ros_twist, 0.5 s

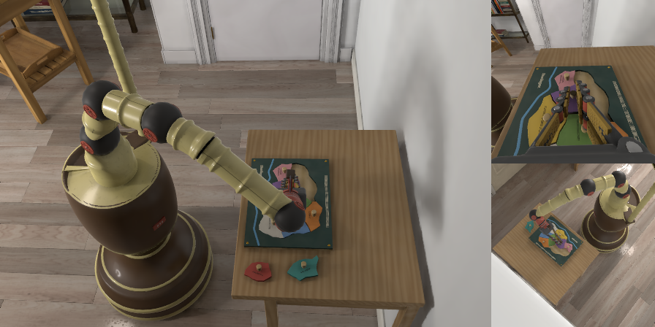R 601 280 55, -50 66 -56, 79 61 1, 13. Camera 1145 -432 1239, -46 45 -77, 76 65 -8

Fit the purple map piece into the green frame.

twist: {linear: {x: -0.004, y: -0.004, z: -0.009}, angular: {x: 0.00, y: 0.00, z: -0.02}}
gripper: {position: 0.000}
